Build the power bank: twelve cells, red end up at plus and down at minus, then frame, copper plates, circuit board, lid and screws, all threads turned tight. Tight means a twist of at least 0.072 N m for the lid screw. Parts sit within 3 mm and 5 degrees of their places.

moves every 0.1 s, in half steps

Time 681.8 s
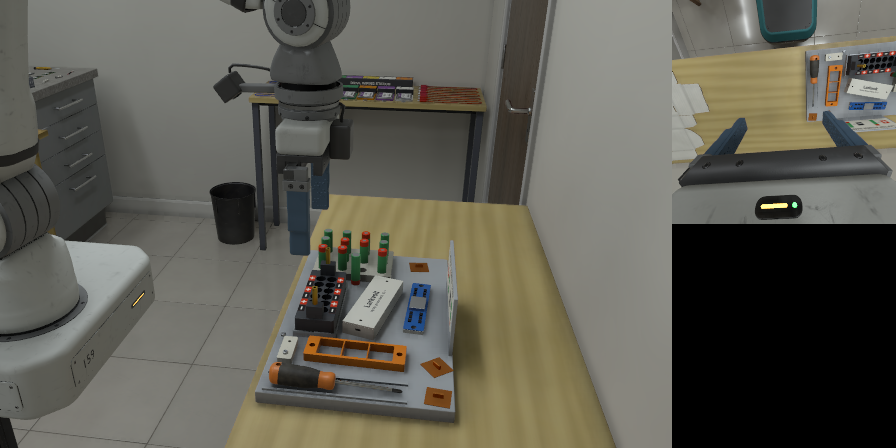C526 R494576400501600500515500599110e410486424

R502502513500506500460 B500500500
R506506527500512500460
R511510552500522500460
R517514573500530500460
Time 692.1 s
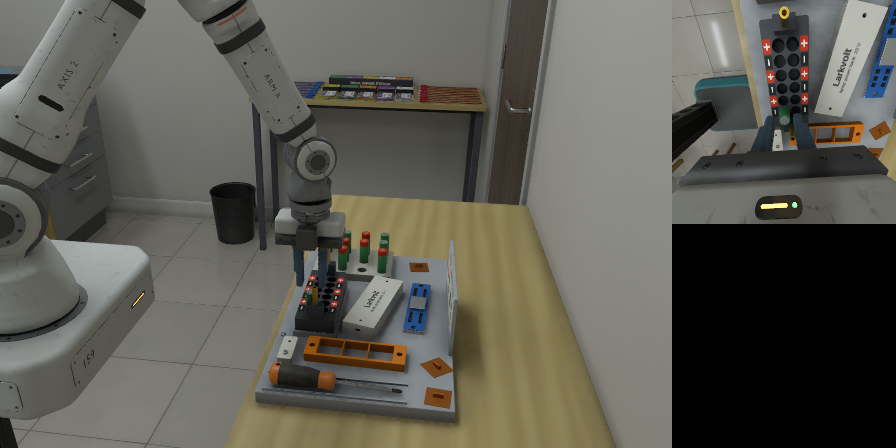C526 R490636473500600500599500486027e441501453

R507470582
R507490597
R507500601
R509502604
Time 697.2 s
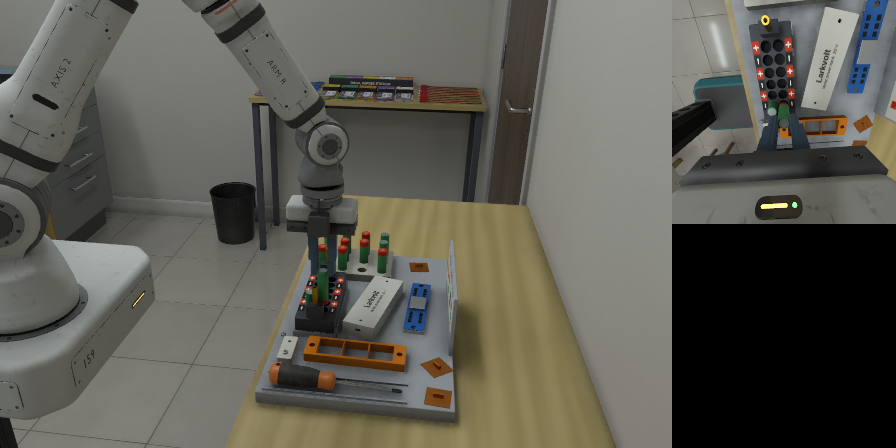C526 R495631470501600500599500486017e440500450

hold
hold
hold
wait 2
R502504501499502502500
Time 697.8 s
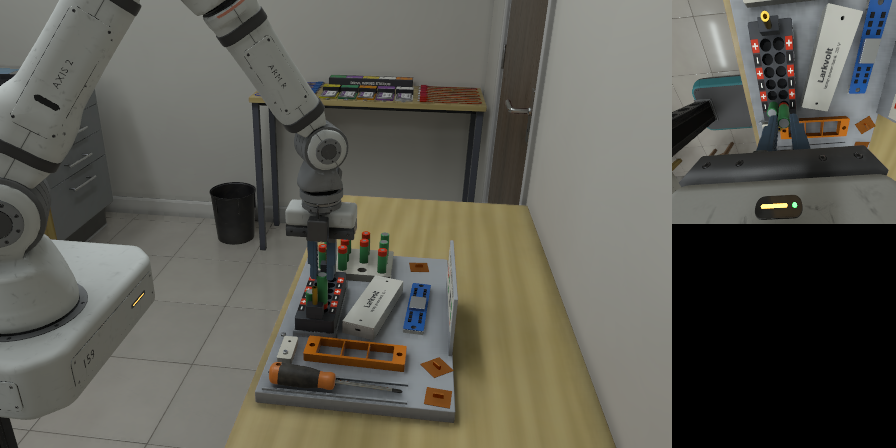C526 R495632469501600500599499486017e441500450

R503508503
R501512503
R500516500
R498522499
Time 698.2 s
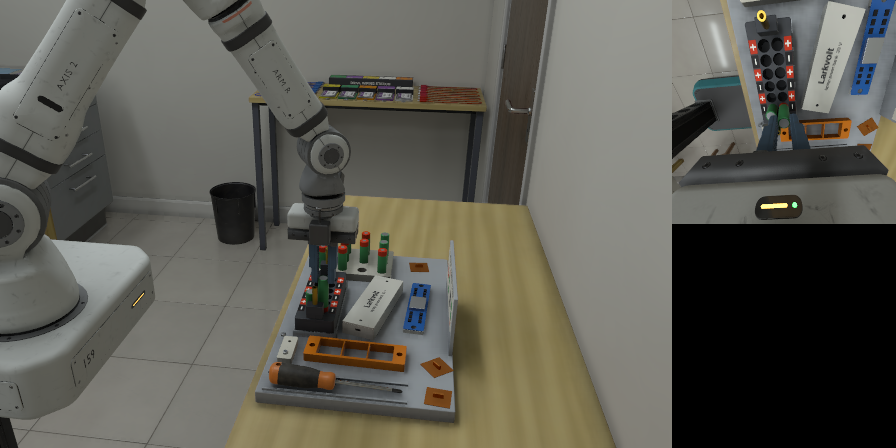C526 R495634470500600500599500485017e443502451

R500526500
R500522500
R500514500500500500511
R500506500
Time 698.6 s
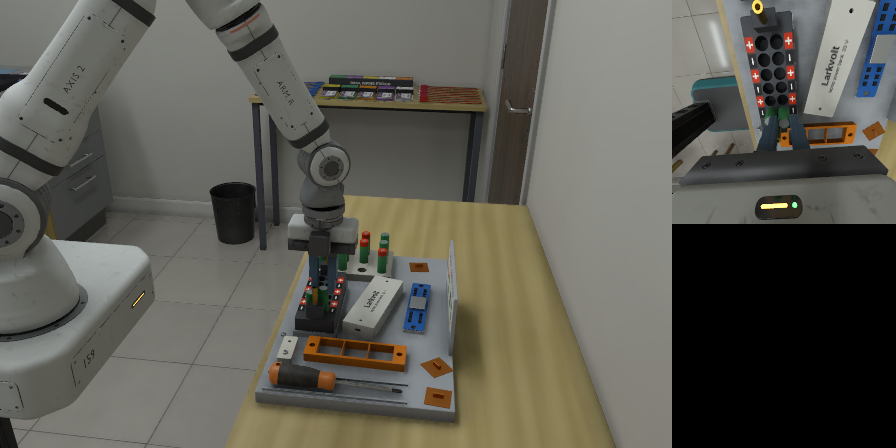C526 R495639470500600500599500485017e446504452

R500502500
hold
hold
hold
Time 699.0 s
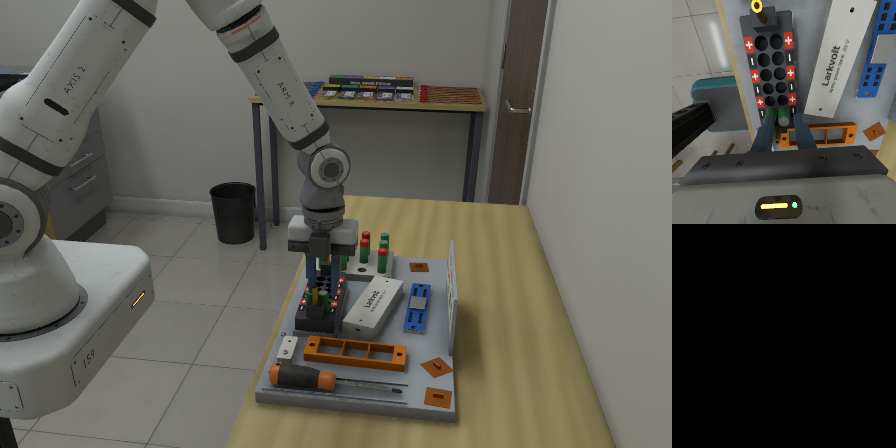C526 R495639470500600500599500485028e446504452

hold
hold
hold
R499486502
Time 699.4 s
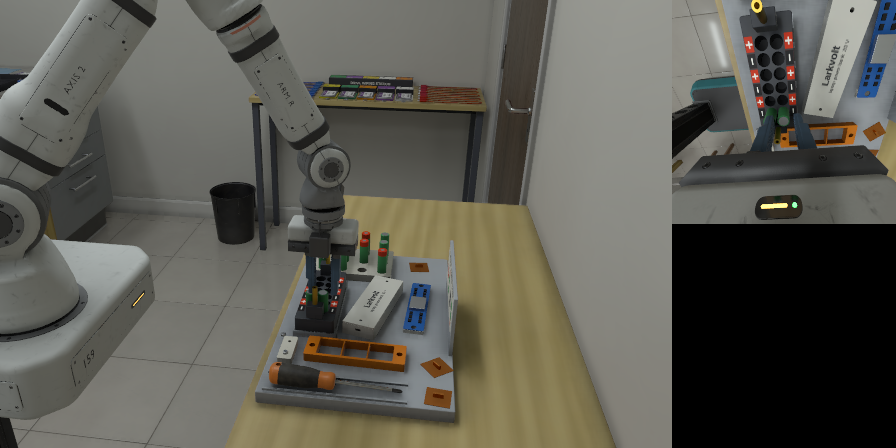C526 R495639470500600500599500485028e446504452

R500474513
R499470544
R495478574
R496484596
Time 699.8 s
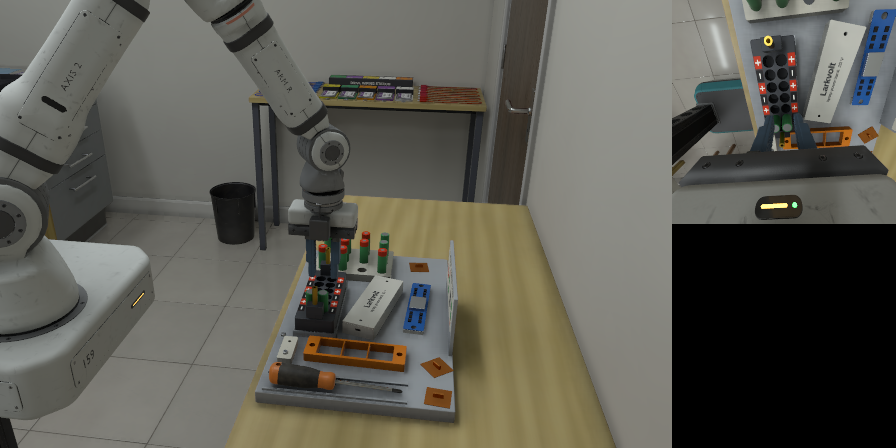C526 R495634478500600500599500485028e442503455

R495486601
R496486604
R496488604
R496494604
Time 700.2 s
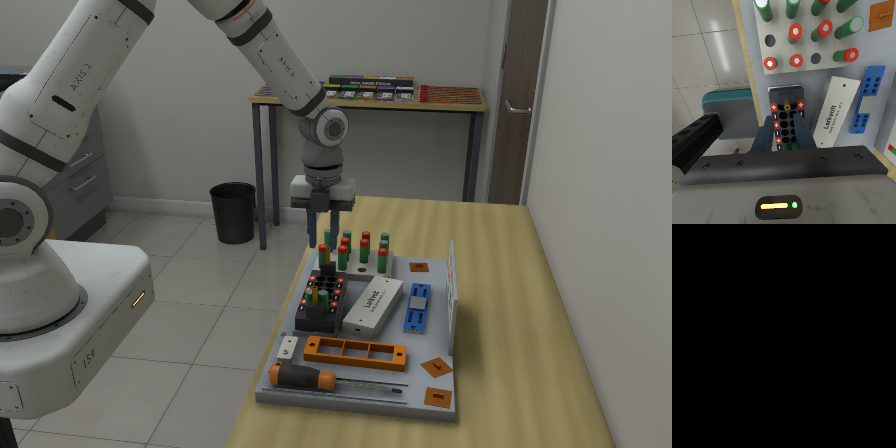C526 R494631500500600500599500485028e441506465

R494502597
R494522576
R497540549
R499542523
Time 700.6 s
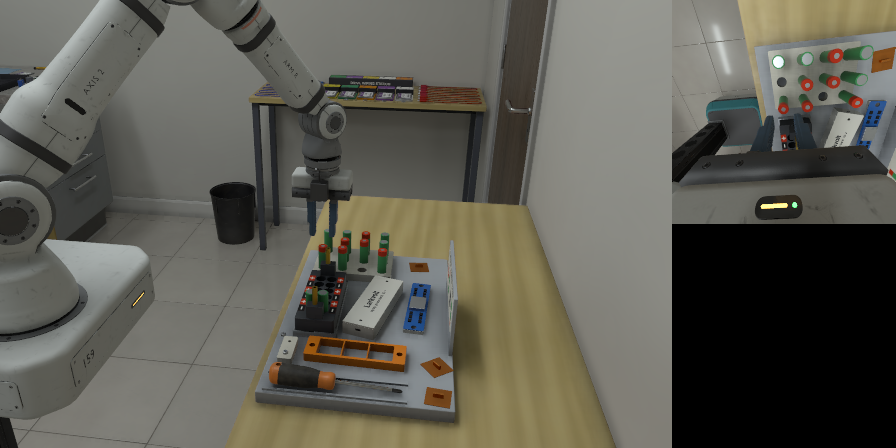C526 R493635516499600499599500485028e442512475

R501528509
R500512500501498498500
hold
hold
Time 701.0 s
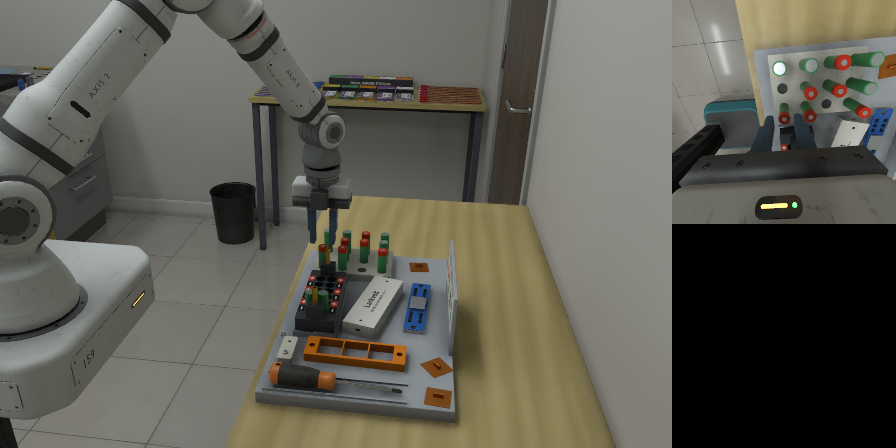C526 R493639517500600500599500486028e444514477

hold
hold
R501506498
R501514498
R499516497
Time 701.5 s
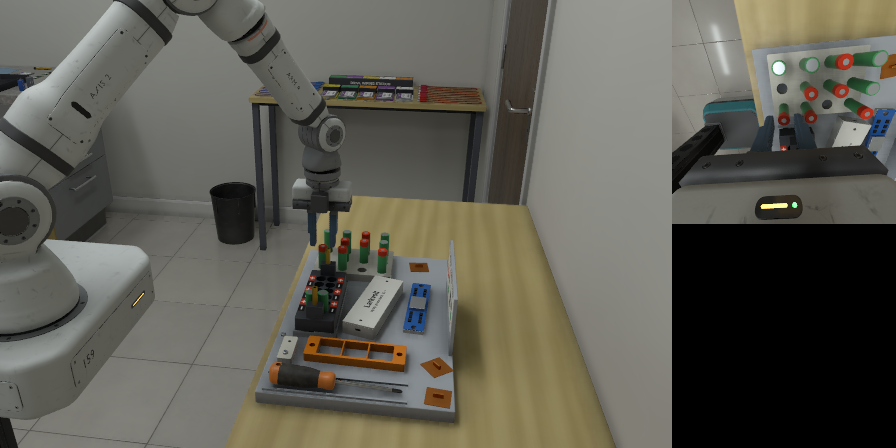C526 R494641517500600500599500486028e444514477

R498512499
R500506500
hold
hold
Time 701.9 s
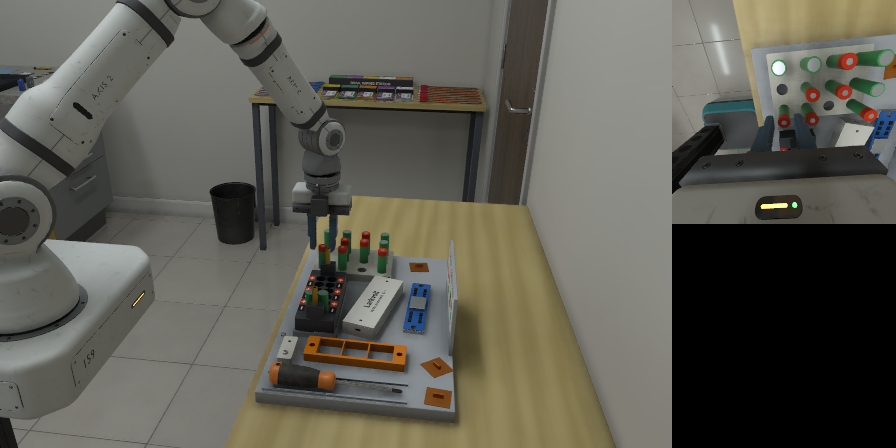C526 R493642517500600500599500486028e445515477

R500500500502502501485
hold
R500500500500500500500
hold
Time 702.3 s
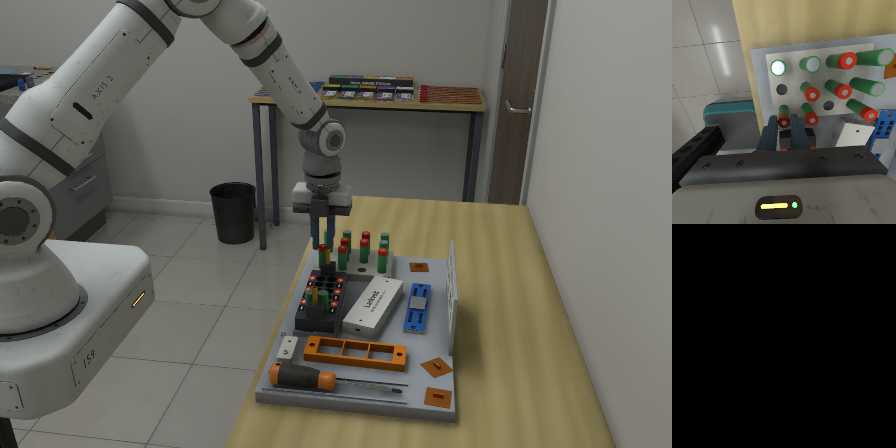C526 R494642517500600500599500486017e445515477

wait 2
R500496500
R500484500
R501466498
R499438496
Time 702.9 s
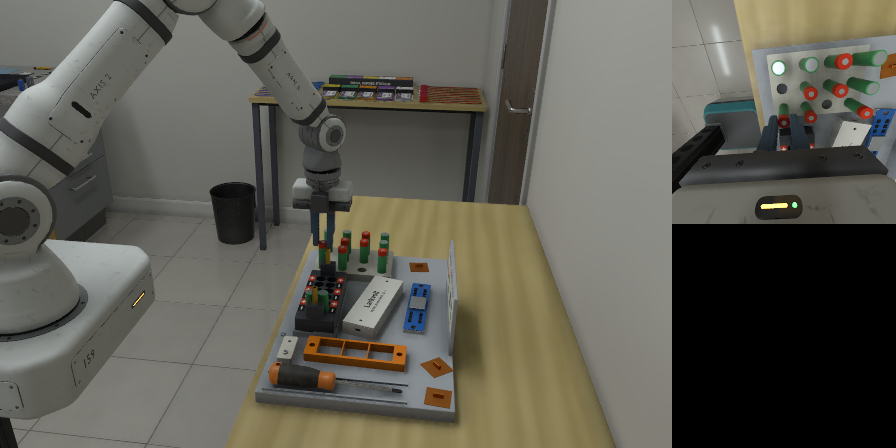C526 R494639517500600500599500486017e444514476

R499416489
R497406470
R496414448
R495438425
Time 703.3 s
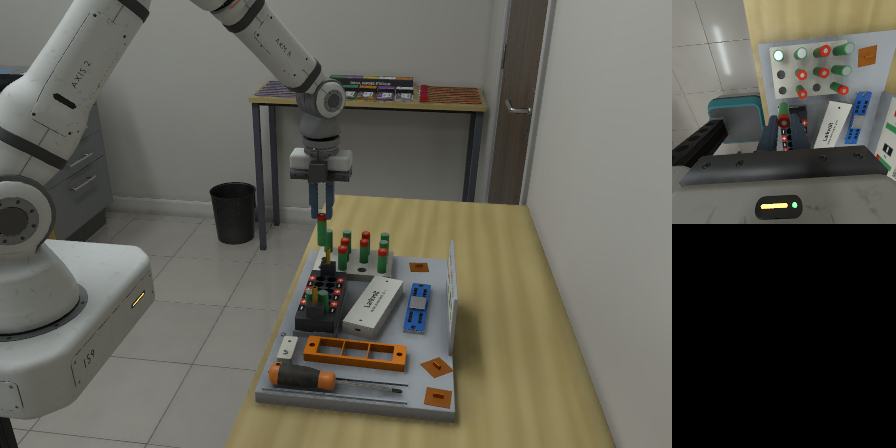C526 R493621511500600501599500486017e436504467

R494464408
R493486397
R494502395
R495524399
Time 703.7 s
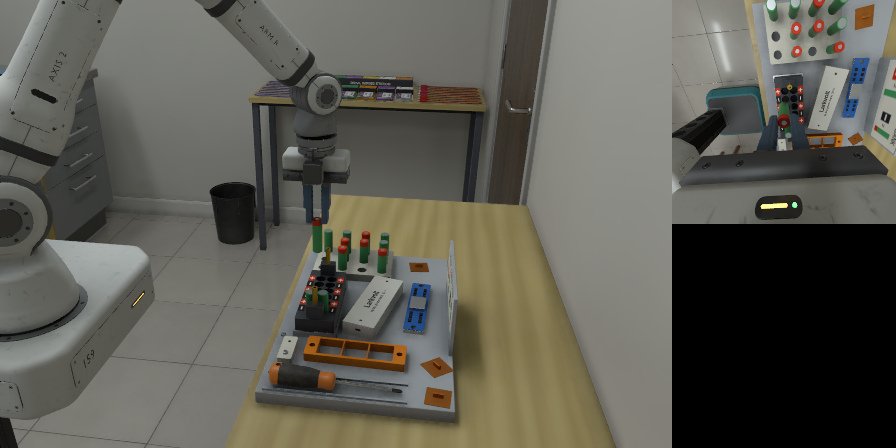C526 R491617490500600501599500486017e431497456

R495542412
R495556437
R497560463
R499548485
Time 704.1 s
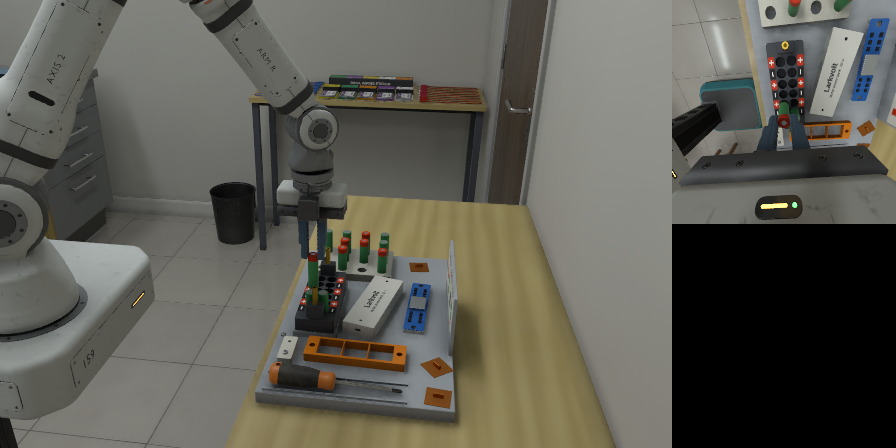C526 R490628476500600500599500486017e436498452

R499530496
R500514500
hold
hold
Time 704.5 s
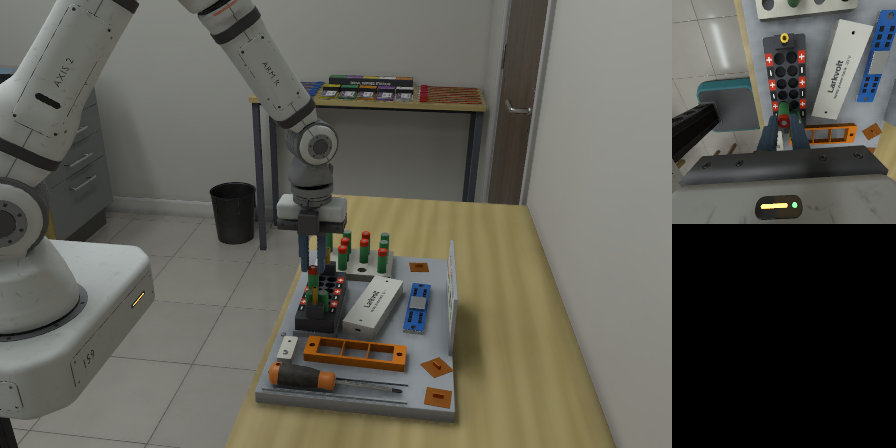C526 R491632476500600500599500486017e439500453

hold
hold
R500504500
R500508500
R500514500
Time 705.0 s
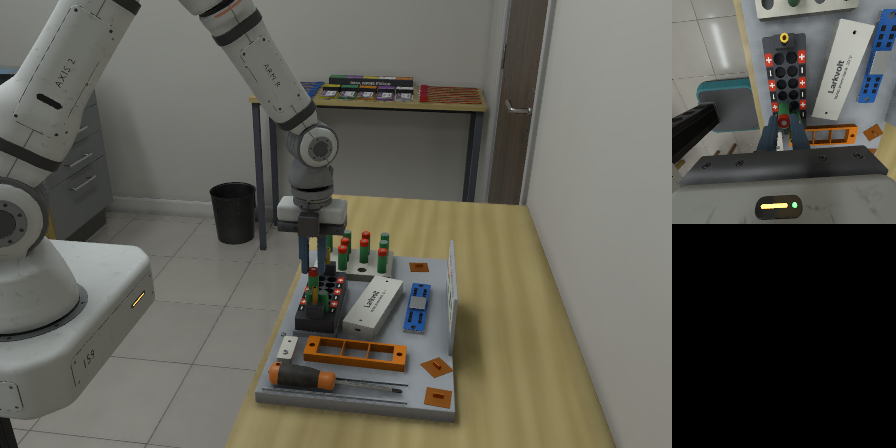C526 R491633476500600500599500486017e439500453

R500520500
R500528500
R500532500
R500528500
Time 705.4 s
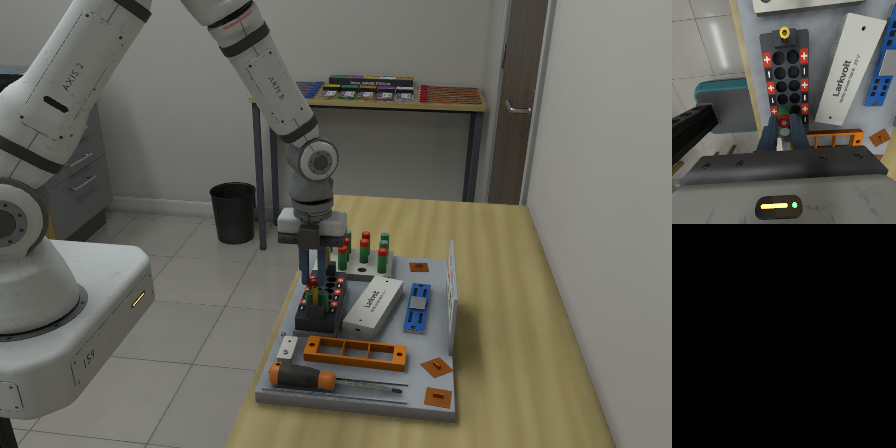C526 R491639476500600500599500486017e443503455

R500520500500500500510
hold
hold
hold
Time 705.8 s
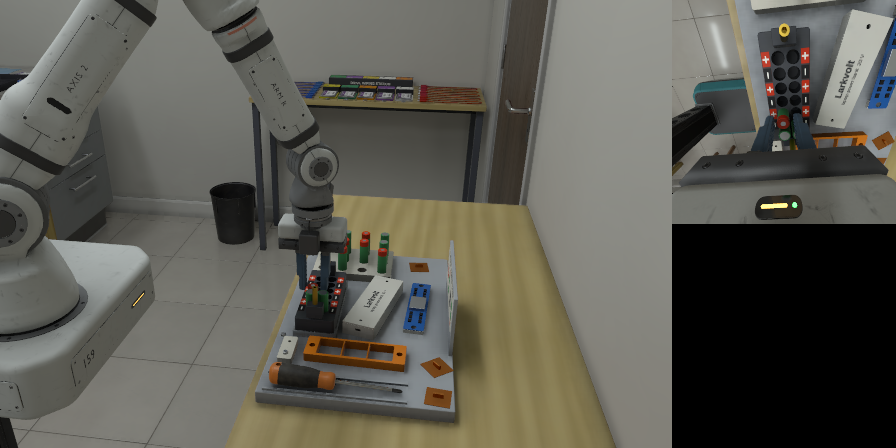C526 R491641476500600500599500486027e445505456

hold
hold
hold
R501484503
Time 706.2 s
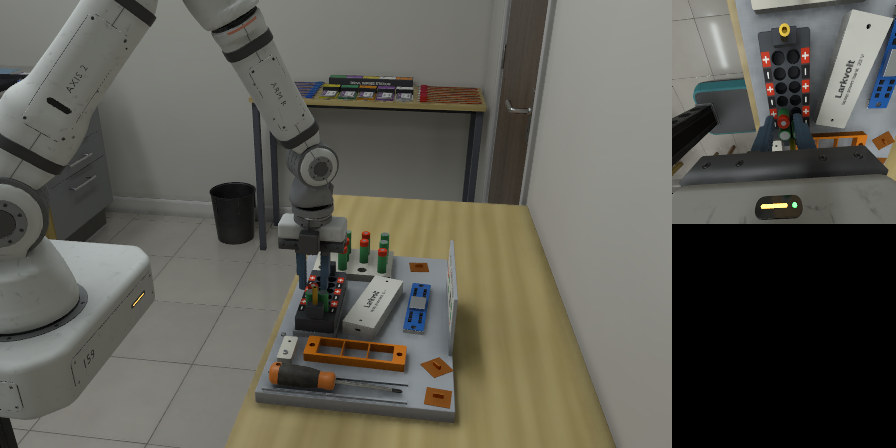C526 R491641476500600500599500486027e445505456

R503466511
R512458540
R521460572
R530476596
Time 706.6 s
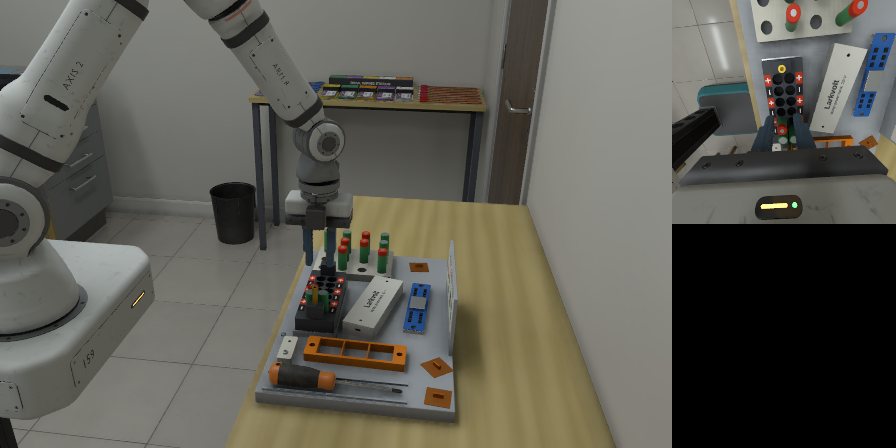C526 R494633486500600500599500486027e441503457

R533492605
R535500608
R533504607
R527516591
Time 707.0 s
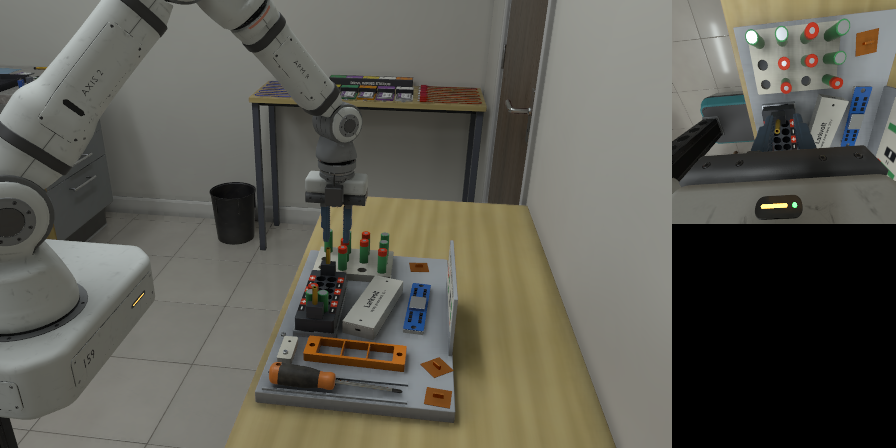C526 R501633508500600500599500486027e445510469

R520530569
R513534538
R506528514
R501516503
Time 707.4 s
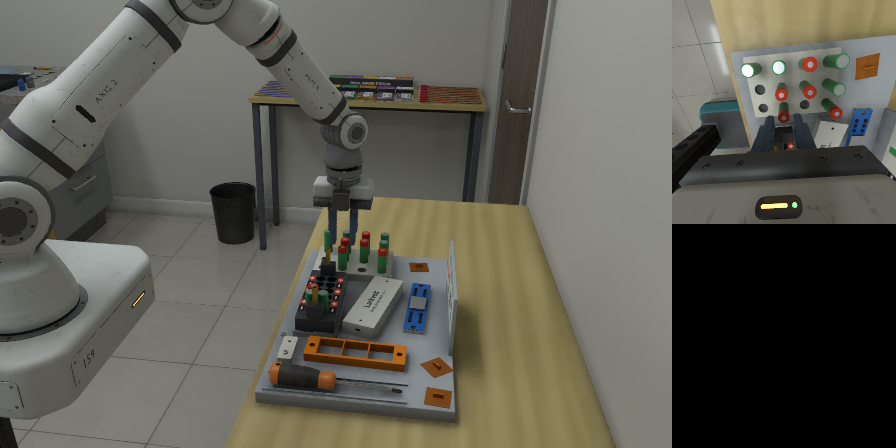C526 R504639516500600500599500486027e449517475

hold
R498500499
hold
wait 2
R500504500
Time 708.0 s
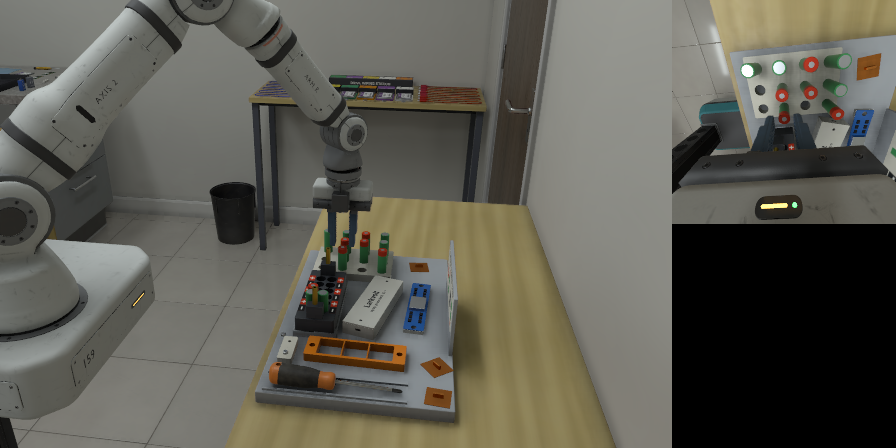C526 R503639516500600500599500486027e449518475

R500510500
R500514500
R500512500
hold
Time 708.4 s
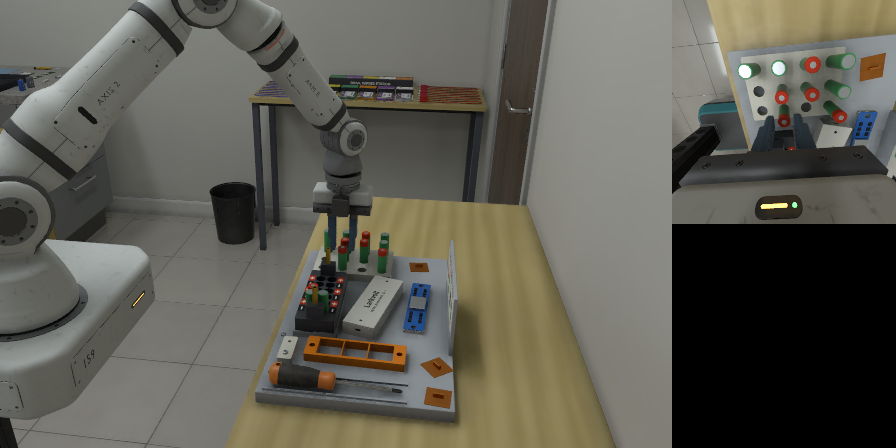C526 R503642516500600500599500486027e450519476

hold
R498500499500500500486
hold
R500500500
hold
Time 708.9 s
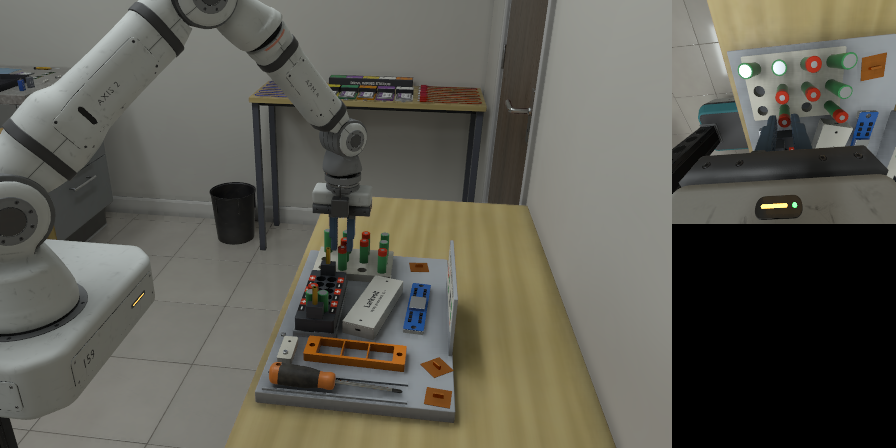C526 R503642515500600500599500486018e450519476

hold
hold
R500496500
R500484500
R500466500
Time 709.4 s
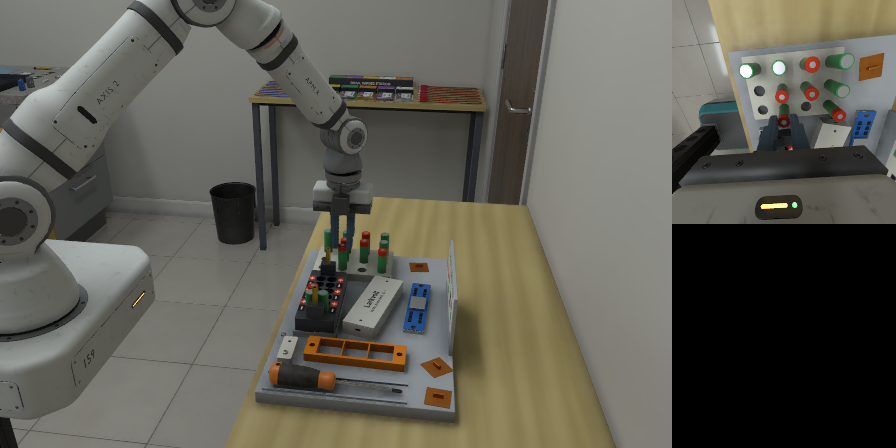C526 R503640515500600500599500486017e449518476

R501436498
R500410494
R497402478
R491412455
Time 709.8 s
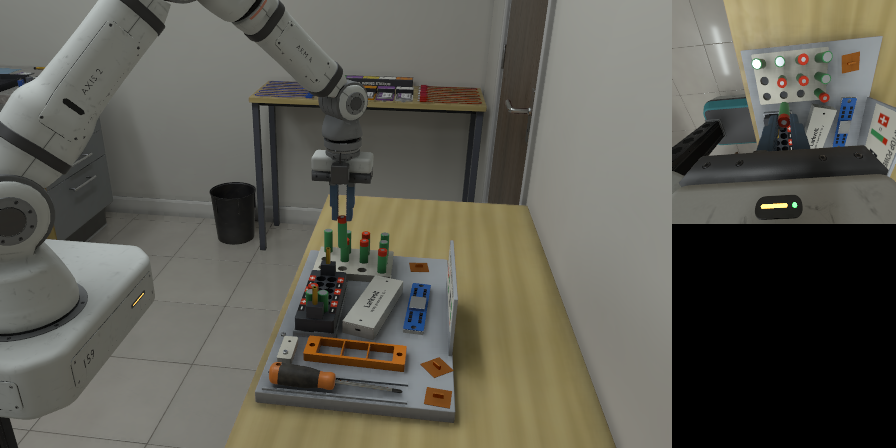C526 R503622512500600500599500486017e443510470

R488440427
R485470405
R481492395
R479506395
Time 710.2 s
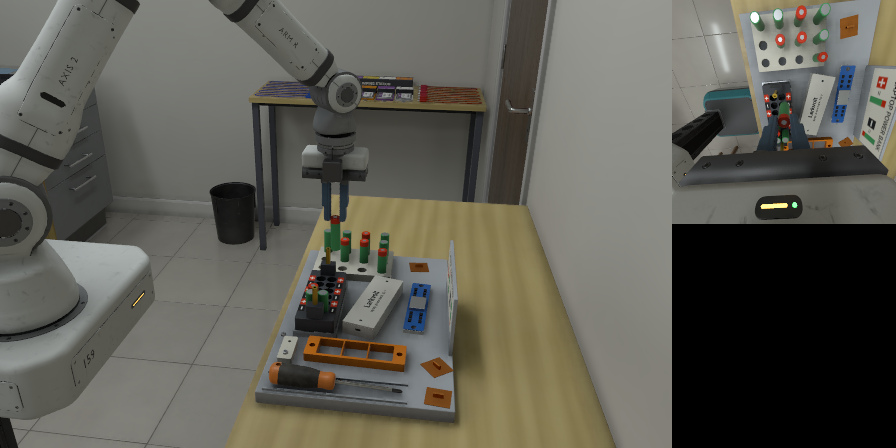C526 R499617493500600501599500486017e437501459

R480524399
R483540408
R489556436
R493562462
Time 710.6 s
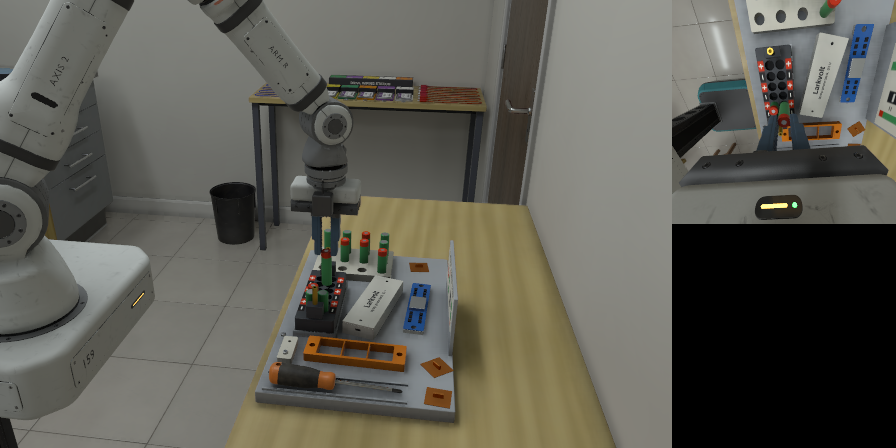C526 R496626476500600500599500486017e437499452

R497552484
R499532496
R500514500
hold
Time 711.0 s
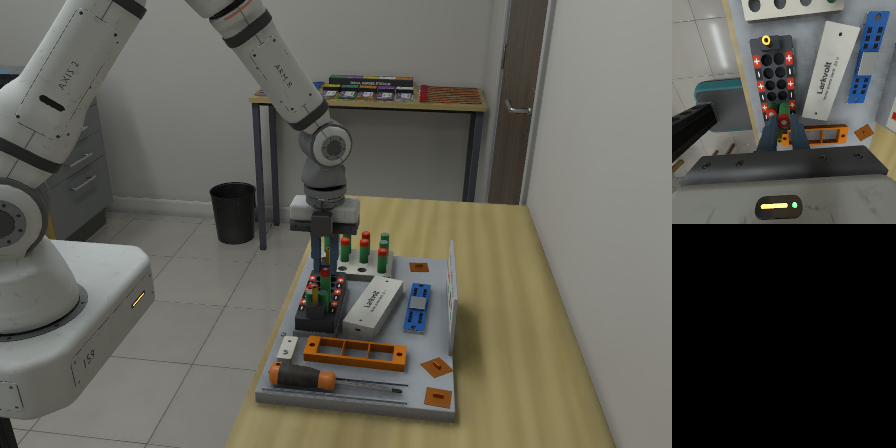C526 R496632475500600500599500486017e442502453

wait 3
R498502499
R496508499
R496512499
R498516499
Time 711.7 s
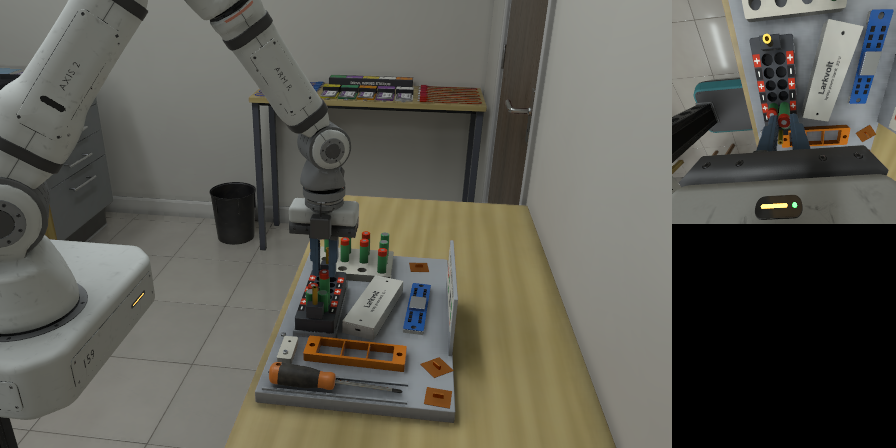C526 R495634475500600500599500486017e442502453

R500522500
R500526500
R500522500
R500514500500500500511
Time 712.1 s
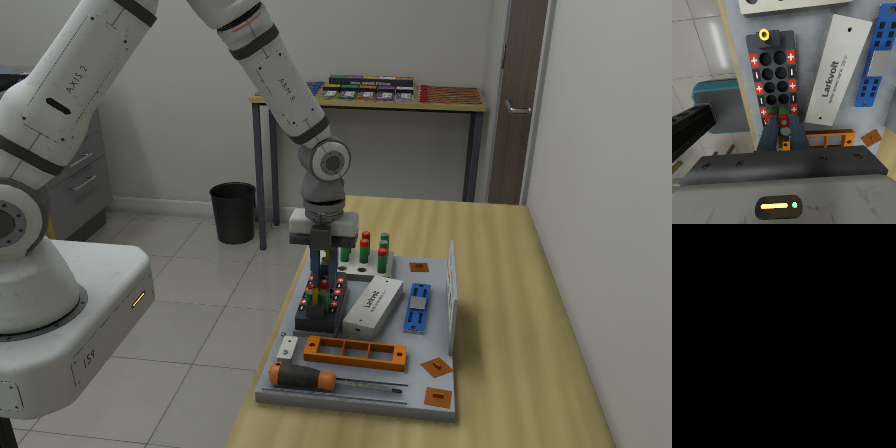C526 R495639475500600500599500486017e445505454

hold
hold
hold
hold
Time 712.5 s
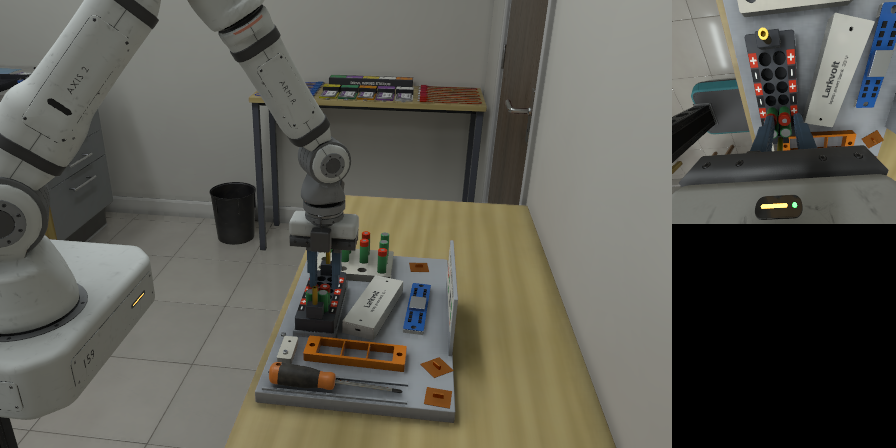C526 R495639475500600500599500486028e446505455

hold
R501486503
R505472510
R522470536
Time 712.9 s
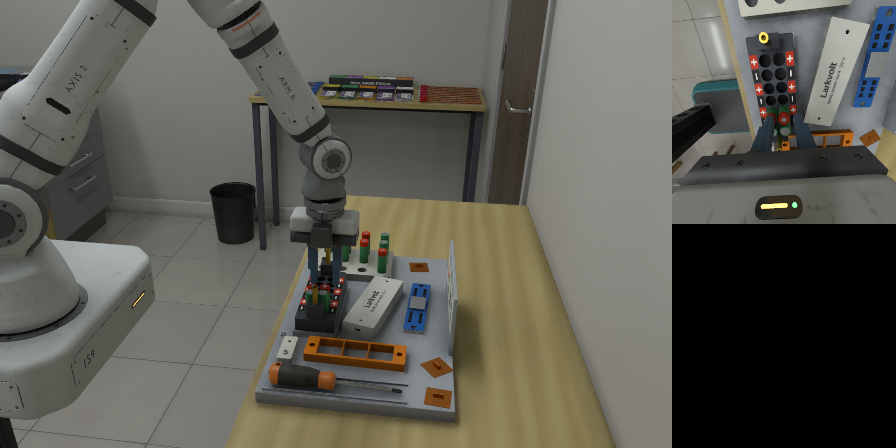C526 R496637476500600500599500486028e444504454

R542480566
R554494587
R556502594
R556506594
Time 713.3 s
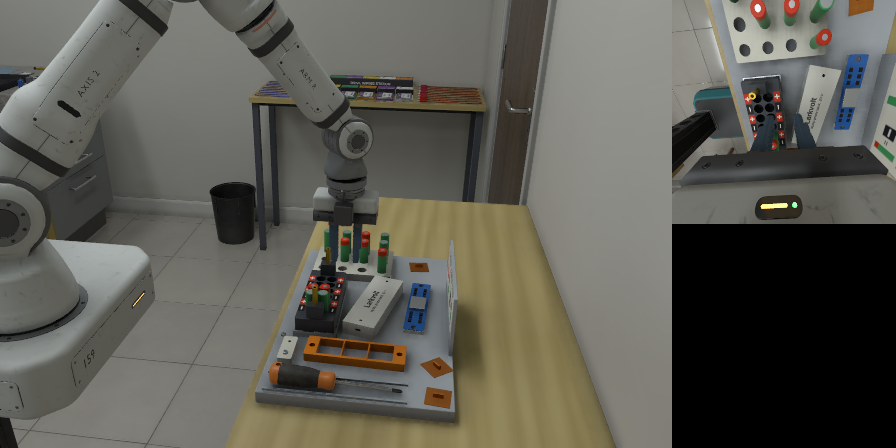C526 R506634492500600500599500486028e448510462

R558508594
R558508594
R555508591
R549506581
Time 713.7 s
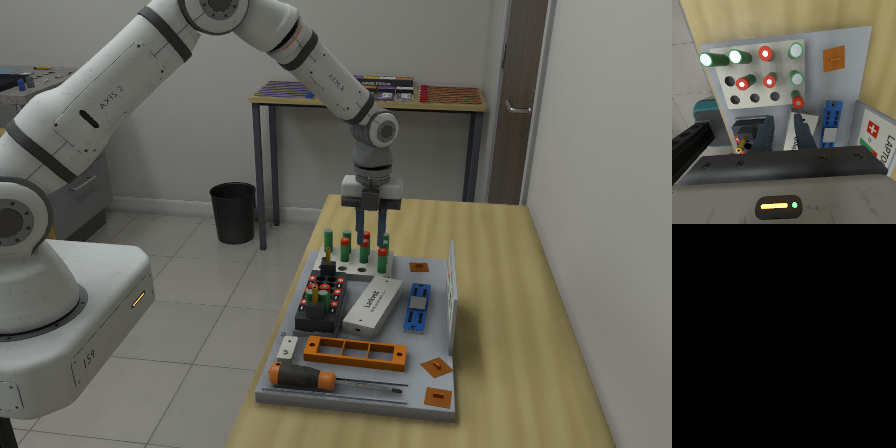C526 R518636511500600500599500486028e455522472

R541508568
R526514542
R512518521
hold
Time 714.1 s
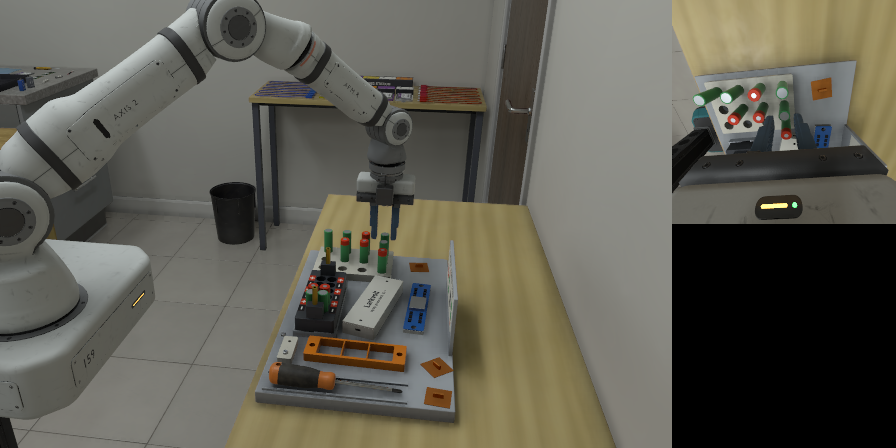C526 R524639521500600500599500486028e459531478

hold
R498500499
hold
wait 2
R500506500
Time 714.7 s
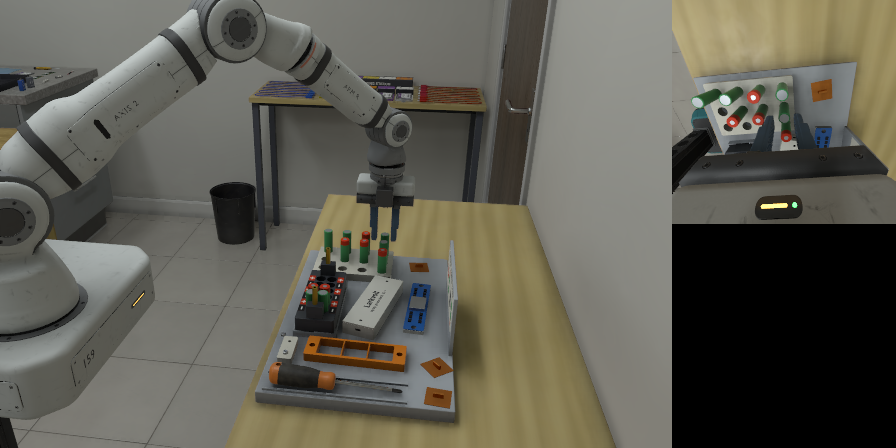C526 R524639522500600500599500486028e459531478

R501512503
R501516503
R500512500
R500506500
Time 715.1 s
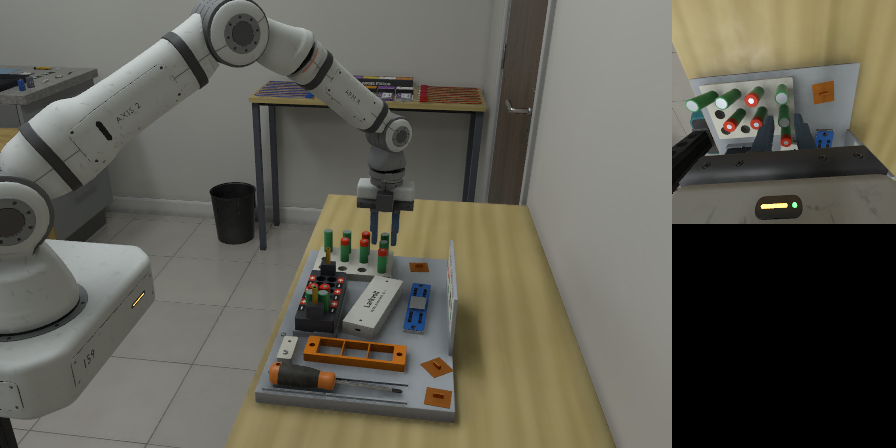C526 R525642522500600500599500486028e460533479

hold
R500500500500500500486
hold
hold
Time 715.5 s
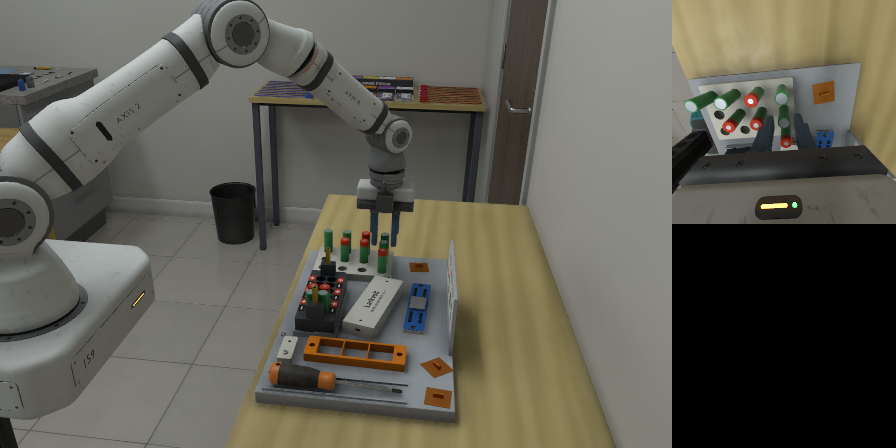C526 R525642522500600500599500486025e460533479

hold
hold
hold
R500496500500500500496
R500482500
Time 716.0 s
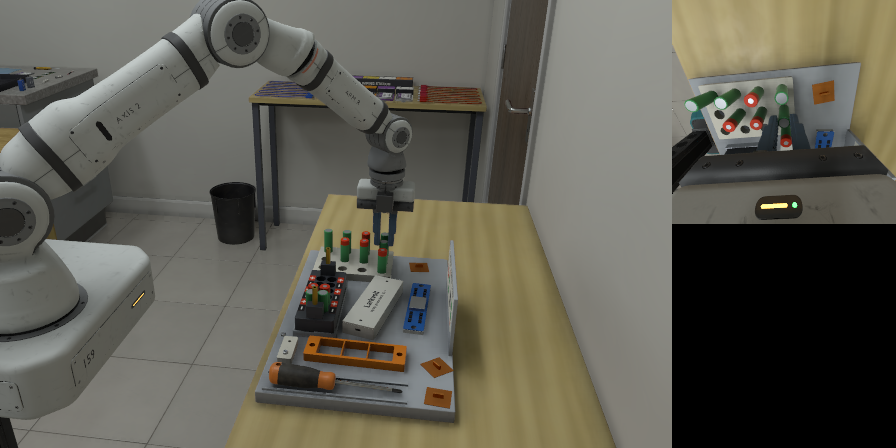C526 R525642522500600500599500486017e460533479

R500462500
R498430499
R494406494
R479404474
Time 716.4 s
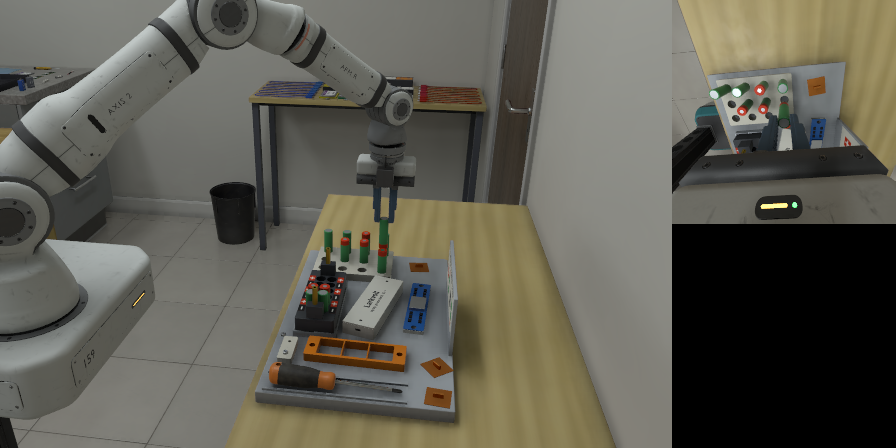C526 R524626521500600500599500486017e456526476

R462422450
R445462430
R434498418
R430522412
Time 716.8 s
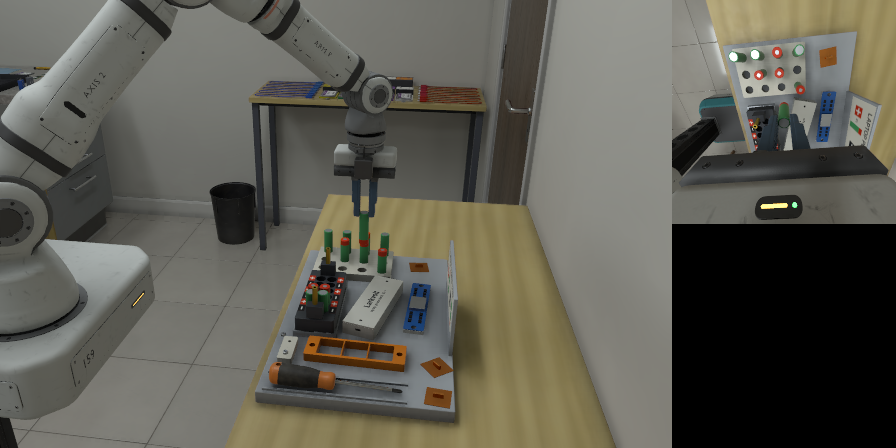C526 R512620506500600500599500486017e447511467

R430526412
R430528412
R431528415
R439526423
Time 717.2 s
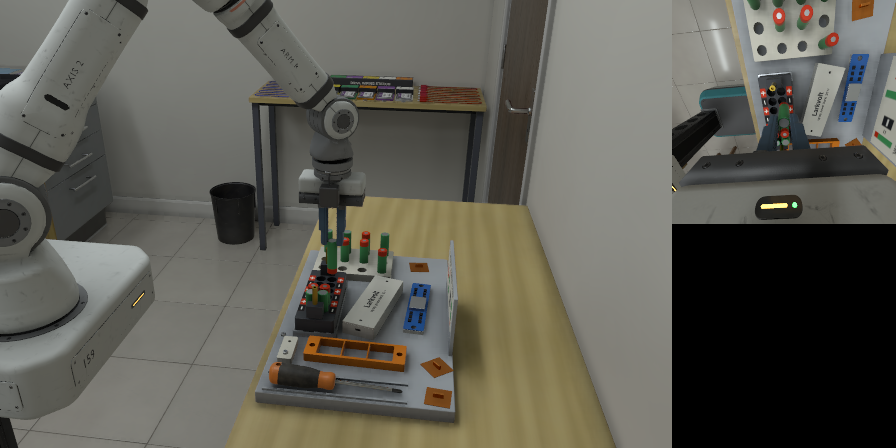C526 R497627488500600500599500486017e440503459

R451526438
R468526462
R485524482
R496514494
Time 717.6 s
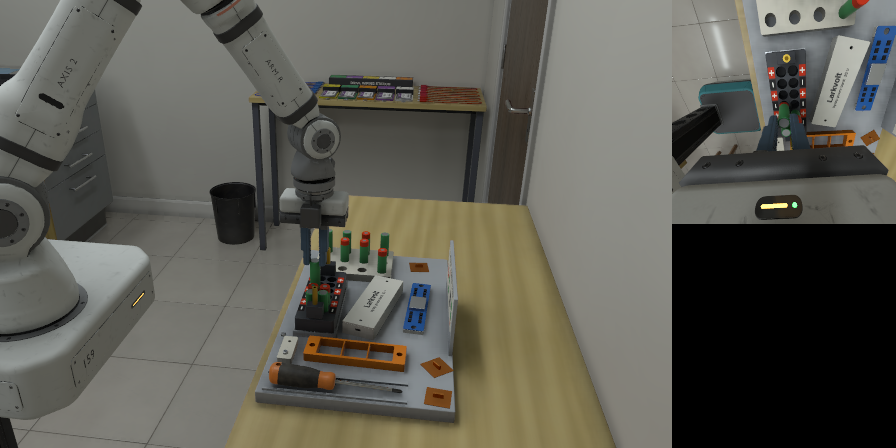C526 R491632481500600500599500486017e439501455

hold
hold
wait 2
R500504500
R500510500
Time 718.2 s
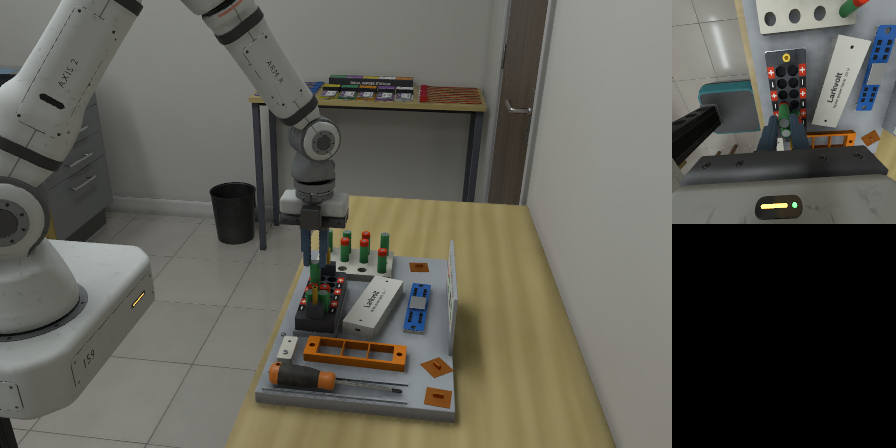C526 R491632481500600500599500486017e439501456

R500516500
R500520500
R500526500
R500530500
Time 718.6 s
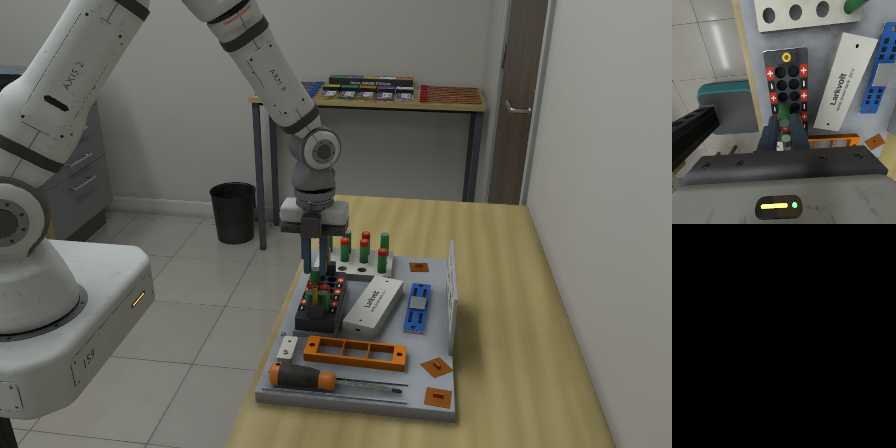C526 R491637481500600500599500486017e442503457

R500526500
R498518499500500500510
hold
R500502500
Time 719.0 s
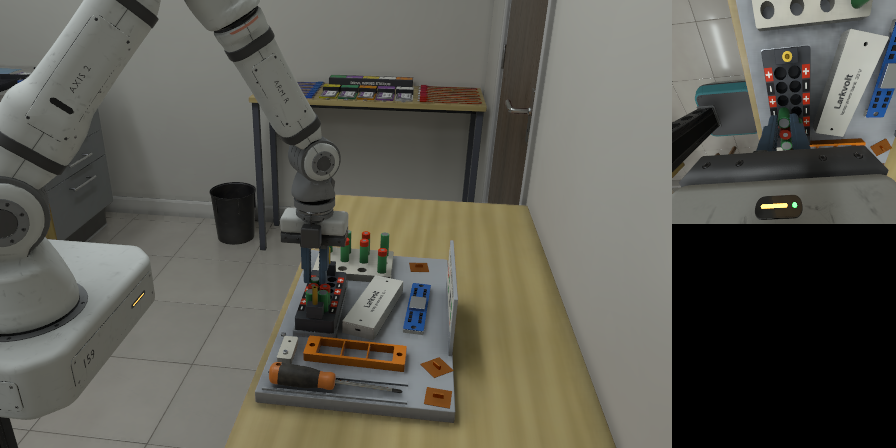C526 R491641481500600500599500486019e444505458

R500500500
hold
hold
hold
R501482503
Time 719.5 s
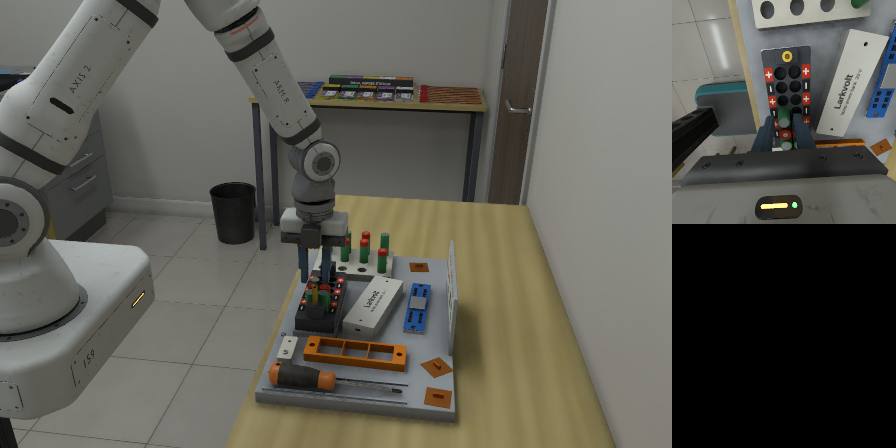C526 R491641481500600500599500486027e444505458

R501466511
R503458543
R505460575
R509476602
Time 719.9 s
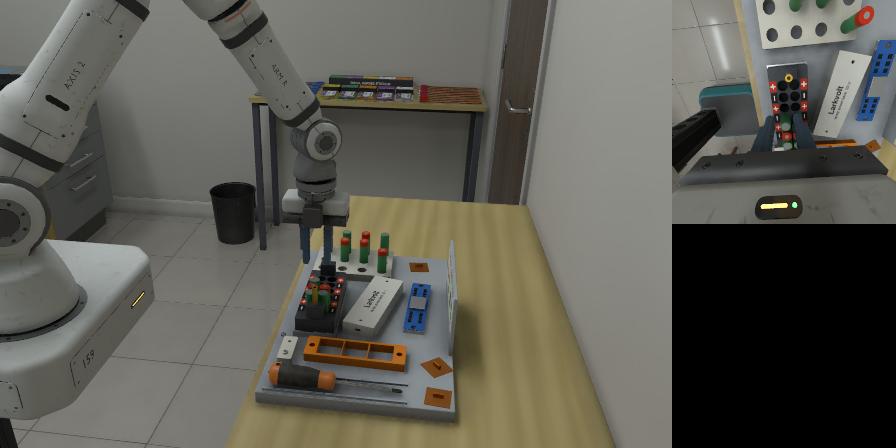C526 R492633489500600500599500486027e440503460

R508492612
R509502614
R509502616
R509500614
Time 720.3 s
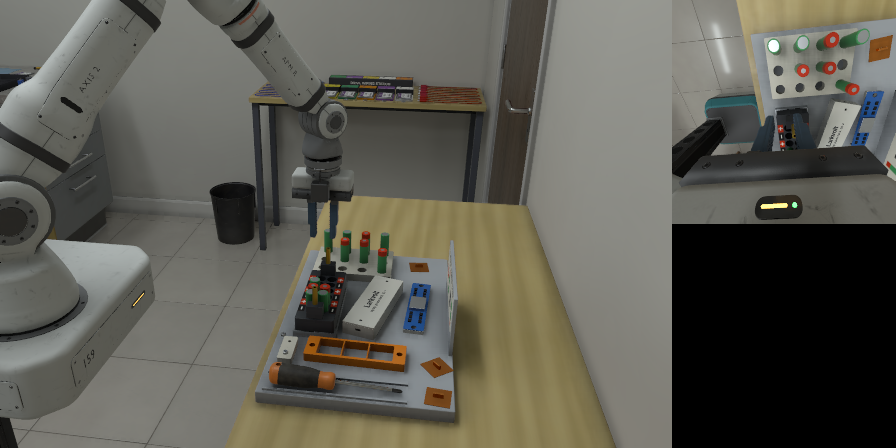C526 R494632513500600499599500486027e441510472

R508502612
R507516595
R506530573
R504534541
